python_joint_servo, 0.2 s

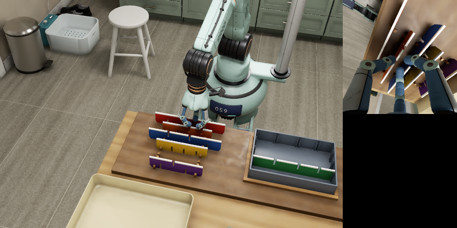R joints 10 5 103 2 61 -11, 418 -72 99, 0 -1 -100, 100 1 0, 20, tips 0 -18 147, 15 9 147, -15 9 147. Torso joints 152. Base. Camera 1412 103 1085, -70 -18 -69, -26 97 1
arm.servo_j([0.172, 0.087, 1.801, 0.033, 1.057, -0.198])
arm.gripper.move(0.020)
arm.move_thumb(0.000, -0.018, 0.147)
arm.move_index(0.015, 0.009, 0.147)
arm.move_middle(-0.015, 0.009, 0.147)
torso.move(0.152)
base.move(0.000, 0.000, 0.000)

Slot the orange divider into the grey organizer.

arm.servo_j([0.171, 0.093, 1.809, 0.032, 1.042, -0.199])
arm.gripper.move(0.028)
arm.move_thumb(0.000, -0.023, 0.147)
arm.move_index(0.019, 0.011, 0.147)
arm.move_middle(-0.019, 0.011, 0.147)
